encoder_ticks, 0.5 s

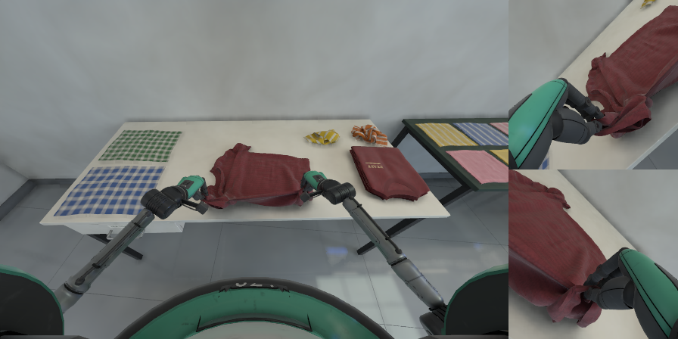R joints 2 29 -19 95 19 -38 10, 500 -218 909, 21 4 -98, 95 21 22, 0, tips 15 43 125, 22 55 127, 2 50 126, -13 47 122, -27 49 109. L joints -9 37 -19 117 13 -47 24, 429 192 965, 20 -4 -98, -95 22 -21, 0, tips 14 -40 124, 23 -52 126, 6 -52 126, -12 -46 122, -27 -48 109. Torso joints 454. Base. Head 0 49. Camera 79 0 1510, 66 0 -75, 0 -100 0
2073,2374,1834,3123,2269,1613,2165,0,15,43,125,22,55,127,2,50,126,-13,47,122,-27,49,109,1950,2474,1834,3382,2200,1509,2322,0,14,-40,124,23,-52,126,6,-52,126,-12,-46,122,-27,-48,109,454,0,0,2048,2048,2602

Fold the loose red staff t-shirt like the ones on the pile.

2067,2362,1797,3043,2279,1626,2144,0,20,79,105,19,32,116,5,38,120,-13,47,122,-27,50,109,1895,2474,1805,3337,2189,1536,2312,0,19,-76,106,19,-30,116,5,-40,120,-12,-46,122,-27,-48,109,454,0,0,2048,2048,2602
